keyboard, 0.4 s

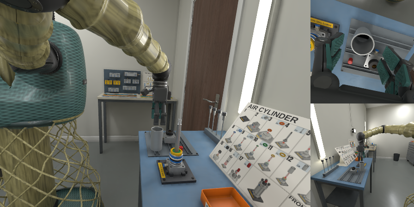R 25 214 618, 0 100 -1, -13 1 99, 77. Base. Camera 376, 1 22 97, 100 -6 0

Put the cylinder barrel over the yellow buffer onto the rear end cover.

> f4 B 0 0 0.1
